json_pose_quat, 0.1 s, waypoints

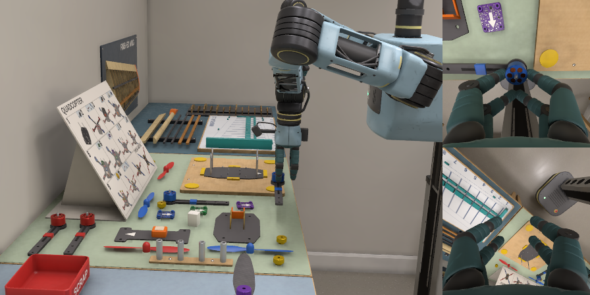R 326 -424 254, 0 0 -100, -70 71 0, 42, tips 19 -29 131, 19 29 131, -19 29 131, -19 -29 131. L 327 47 74, 0 0 -100, 4 -100 0, 25, tips 19 21 131, 19 -21 131, -19 -6 127, -19 5 127. Base. Camera 337 1440 509, 11 -96 -26, -99 -12 2
{"right": {"position": [0.326, -0.424, 0.254], "rotation": [0.001, -0.379, 0.925, 0.000], "gripper": 0.042, "thumb": [0.019, -0.029, 0.131], "index": [0.019, 0.029, 0.131], "middle": [-0.019, 0.029, 0.131], "ring": [-0.019, -0.029, 0.131]}, "left": {"position": [0.327, 0.047, 0.074], "rotation": [0.002, 1.000, 0.021, 0.002], "gripper": 0.025, "thumb": [0.019, 0.021, 0.131], "index": [0.019, -0.021, 0.131], "middle": [-0.019, -0.006, 0.127], "ring": [-0.019, 0.005, 0.127]}, "base": [0.000, 0.000, 0.000]}

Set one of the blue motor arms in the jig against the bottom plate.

{"right": {"thumb": [0.019, -0.030, 0.131]}, "left": {"position": [0.326, 0.047, 0.125], "rotation": [-0.001, 1.000, 0.021, 0.000], "gripper": 0.012, "thumb": [0.019, 0.005, 0.125], "index": [0.019, 0.004, 0.120], "middle": [-0.019, 0.003, 0.121], "ring": [-0.019, -0.005, 0.122]}}
